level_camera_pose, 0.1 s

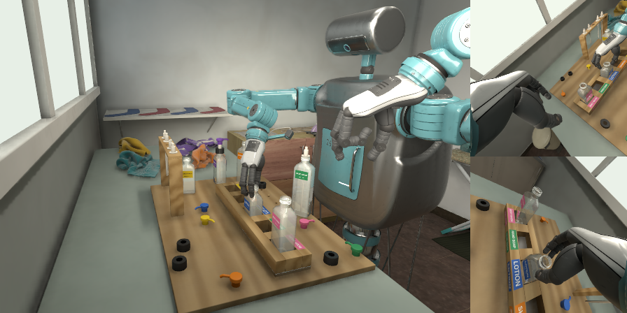R 55 323 781, 1 100 -1, -42 -1 -91, 38, tips 15 20 124, 24 74 126, 7 73 125. L 212 135 495, -1 98 21, 100 0 3, 25, tips 15 -19 124, 15 -74 125, 7 -44 74. Base. Camera 447, 0 28 96, 100 -2 0
R514581445501600499458499409038t500500500i500500500m500500500 L553534374499598521600500503025t500500500i500500500m500500500 B500500500

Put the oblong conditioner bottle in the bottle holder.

R514579445501600499458499409038t500499500i500501500 Lm500500499
